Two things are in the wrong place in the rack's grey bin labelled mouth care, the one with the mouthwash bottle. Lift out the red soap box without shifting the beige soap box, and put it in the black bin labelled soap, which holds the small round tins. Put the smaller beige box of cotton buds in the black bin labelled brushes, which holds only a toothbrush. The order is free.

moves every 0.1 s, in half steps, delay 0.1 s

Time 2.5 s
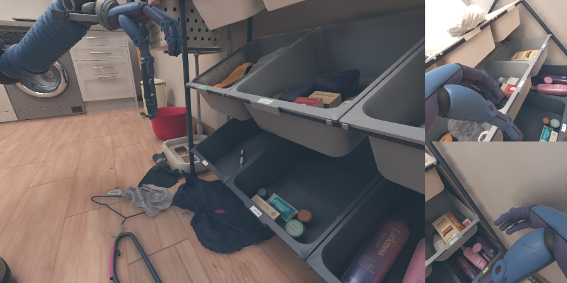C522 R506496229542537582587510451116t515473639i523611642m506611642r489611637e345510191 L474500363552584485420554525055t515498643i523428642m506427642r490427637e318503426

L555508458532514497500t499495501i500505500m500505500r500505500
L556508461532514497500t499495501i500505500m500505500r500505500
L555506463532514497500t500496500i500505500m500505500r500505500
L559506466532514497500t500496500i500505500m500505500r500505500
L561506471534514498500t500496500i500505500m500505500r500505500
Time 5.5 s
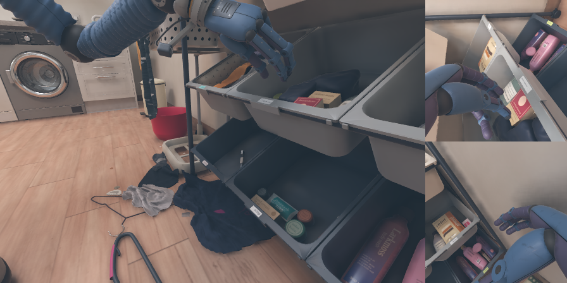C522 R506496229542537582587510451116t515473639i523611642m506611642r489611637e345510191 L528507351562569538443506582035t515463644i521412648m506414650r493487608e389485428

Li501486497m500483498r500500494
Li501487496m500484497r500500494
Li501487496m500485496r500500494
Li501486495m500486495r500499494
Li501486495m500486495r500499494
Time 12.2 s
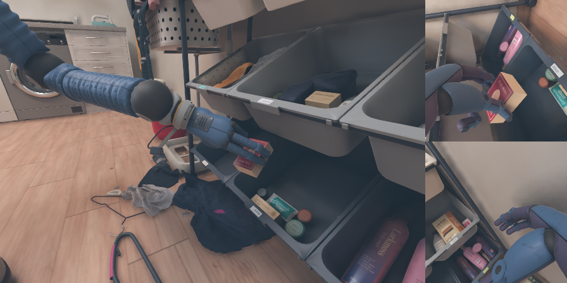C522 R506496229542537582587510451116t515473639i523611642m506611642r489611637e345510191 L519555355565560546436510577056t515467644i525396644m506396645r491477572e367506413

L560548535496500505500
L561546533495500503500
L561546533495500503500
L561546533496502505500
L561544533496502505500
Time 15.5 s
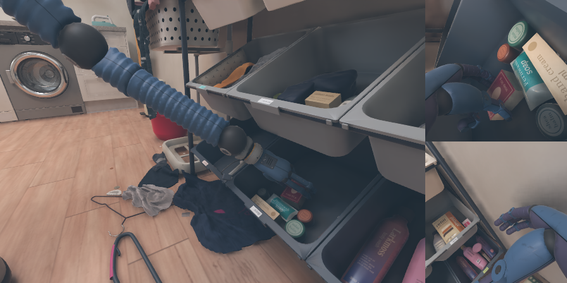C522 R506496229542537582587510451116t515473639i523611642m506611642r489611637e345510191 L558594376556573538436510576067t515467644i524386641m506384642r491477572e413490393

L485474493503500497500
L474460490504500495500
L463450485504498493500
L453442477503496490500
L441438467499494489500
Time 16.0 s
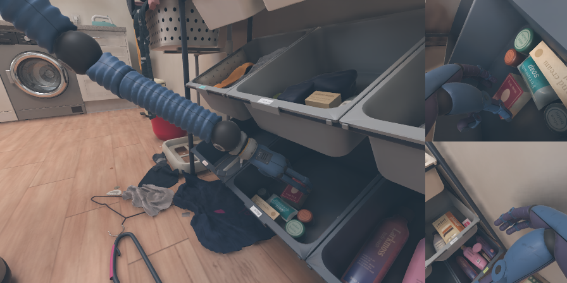C522 R506496229542537582587510451116t515473639i523611642m506611642r489611637e345510191 L553587374559571540436510576067t515467644i524386641m506385642r491477572e403495400

L430436462497492489500
L422438460495492488500
L419438457495490488500
L418438454496490486500
L418438452496490486500
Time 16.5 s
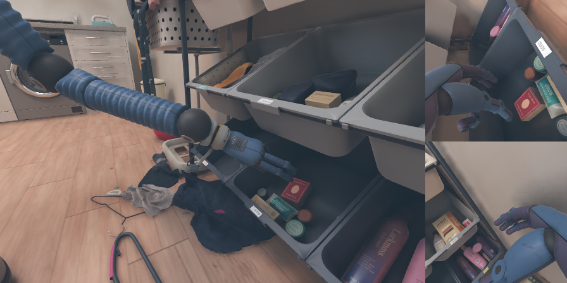C522 R506496229542537583587510451116t515473639i523611642m506611642r489611637e345510191 L535571364562566541432519571067t515467644i524386641m506385642r491477572e376509401

L418440454493488488500
L423434451491486487500e409542441
L429430451491486489500e417538431
L438422450487484488500e424534414
L444416450483480488500e439526419
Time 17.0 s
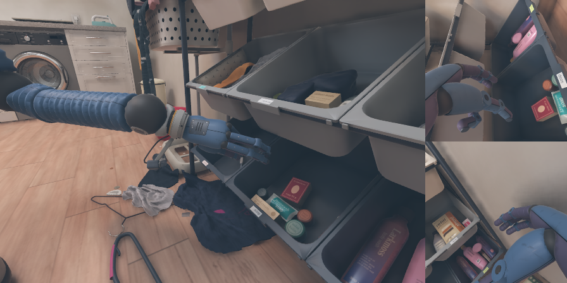C522 R506496229542537582587510451116t515473639i523611642m506611642r489611637e345510191 L514554352565563544428531562067t515467644i524386641m506385642r491477572e350520389

L454410451481478488500e464516447
L463410449478476489500e489508476
L473408452474476488500e511502491
L481408459474476490500e520502483
L499416470473474492500e534500477
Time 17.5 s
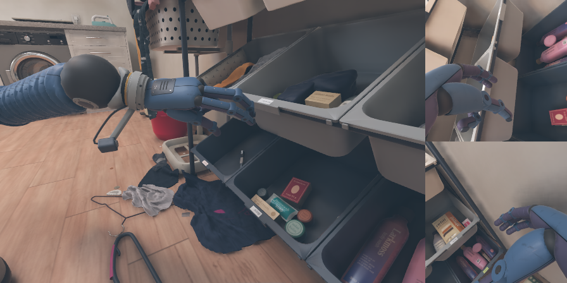C522 R506496229542537582587510451116t515473639i523611642m506611642r489611637e345510191 L503532339562565544422549539067t515467644i524386641m506385642r491477572e342524378

L518426481473474492500e555496483
L543434496473474492500e572492484
L558444509475476494500e584490486
L576448519474474496500e593484482
L586454526474474496500e593484463
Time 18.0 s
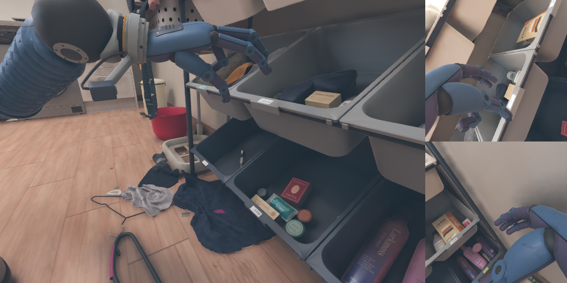C522 R506496229542537582587510451116t515473639i523611642m506611642r489611637e345510191 L510514336557571541420560506067t515467644i524386641m506385642r491477572e357522374

L591456530472474496500e597476469
L591466532473476498500e598470482
L593478537475478499500e591470475
L589496538477480501500e578472463
L574512533480484502500
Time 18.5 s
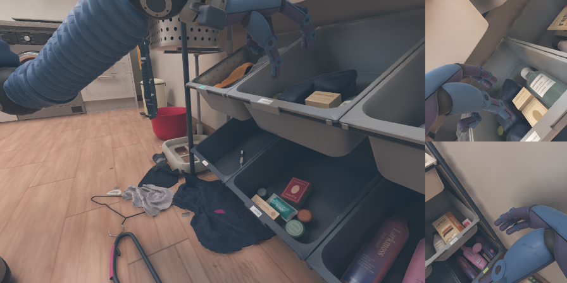C522 R506496229542537582587510451116t515473639i523611642m506611642r489611637e345510191 L534505344550580534424559473067t515467644i524386641m506385642r491477572e382516367

L556514528485488502500
L536514519491492503500
L523508513495496503500
L511502505
hold
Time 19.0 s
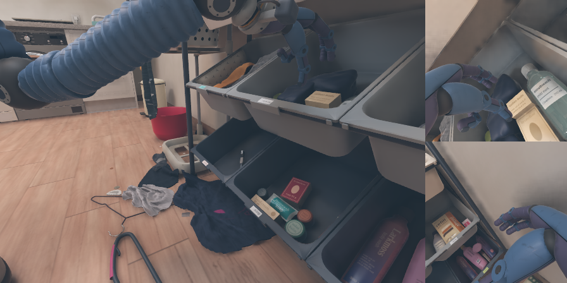C522 R506496229542537582587510451116t515473639i523611642m506611642r489611637e345510191 L548510350544585529426552458067t515467644i524386641m506385642r491477572e393511361

hold
hold
Li500507502m500509501
hold
Li500506501m500509501
Li500503500m500507500
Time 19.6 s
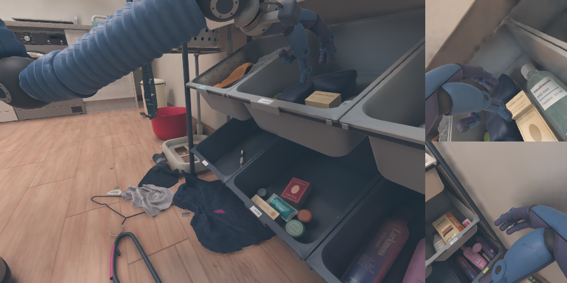C522 R506496229542537582587510451116t515473639i523611642m506611642r489611637e345510191 L548510350544585529426552458060t515467644i524392643m506393643r491477572e393511361

Li500502500
Li500503500m500504499
Lm500503499
Li500503500
Li500502500
Li500502500
Li499502500
hold
L500498500
L506504502498500501500i500501499
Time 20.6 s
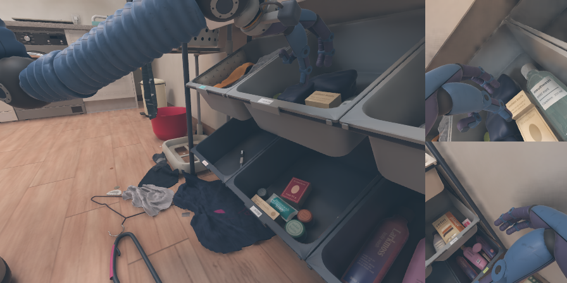C522 R506496229542537582587510451116t515473639i523611642m506611642r489611637e345510191 L548510350544585529426552458052t515467644i523399643m506401642r491477572e393511361

L513514506497502503500
L522524509498502506500i500502500
L530534511498502508500i500501500
L529532509498502508500
L521526506499502504500
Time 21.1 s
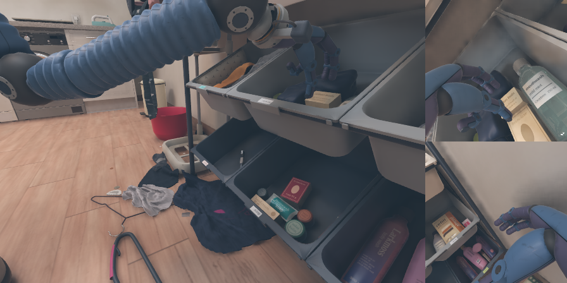C522 R506496229542537582587510451116t515473639i523611642m506611642r489611637e345510191 L554517352540588526423548458051t515467644i523401642m506401642r491477572e397509361

L513522506
L509520505
L507518504
L505522504i501499501
L505518506i502499501
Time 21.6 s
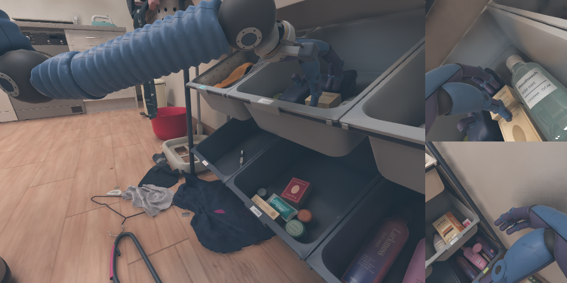C522 R506496229542537582587510451116t515473639i523611642m506611642r489611637e345510191 L557523353540588526423548458050t515467644i523401642m506402642r491477572e399508361

L502500501i501500500
Li500501500m499499501
L498496499
Li499500500m499499500
hold
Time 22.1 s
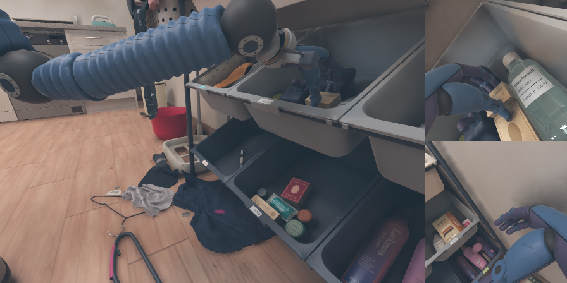C522 R506496229542537582587510451116t515473639i523611642m506611642r489611637e345510191 L557525354540588526422547458051t515467644i524401643m506401643r491477572e399508361

Lm500499499
Lm501499499
Lt502487499m502500499
Lt503484499m502500500
Lt503484499
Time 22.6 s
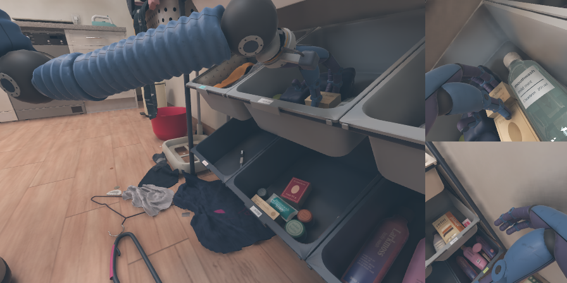C522 R506496229542537582587510451116t515473639i523611642m506611642r489611637e345510191 L557525354539588526422547458044t516460643i523401643m507401641r491477572e399508361

Lt503484497m500501501
Lt502484497i500502500m499502502
Lt502484496m497503502
Lt502484496m497505501
Lt502484496i501506501m497507500
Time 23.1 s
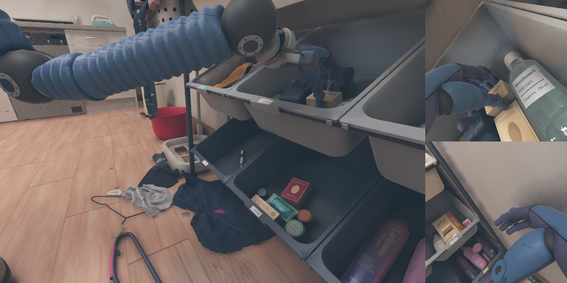C522 R506496229542537582587510451116t515473639i523611642m506611642r489611637e345510191 L557525354539588526422547458035t519448643i523398642m506398643r491477572e399508361

Lt502484495i501508501
Li502508501m499507500
hold
hold
hold
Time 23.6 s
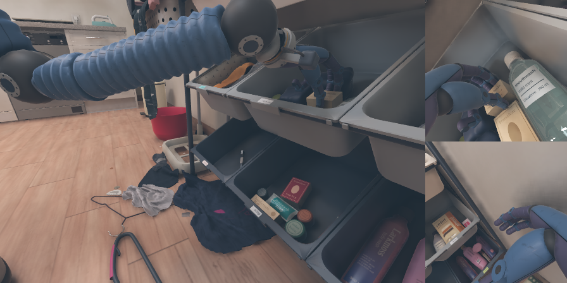C522 R506496229542537582587510451116t515473639i523611642m506611642r489611637e345510191 L557525354539588526422547458035t519447642i523397642m504398643r491477572e399508361

L493486496e503498505
L486472492
L478456489
L467446484
L448442478504500495500
